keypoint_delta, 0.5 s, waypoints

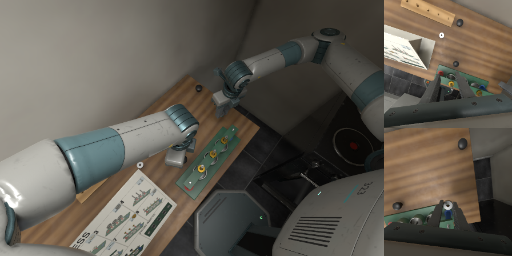R 176 748 416, -1 100 0, 87 1 49, 29. L -5 641 183, 0 100 0, 19 0 98, 47. Base. Camera 876, 5 91 41, 100 -6 0

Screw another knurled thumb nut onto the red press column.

R553480432525501513477501486 L371500517499501504498501495 B500500500
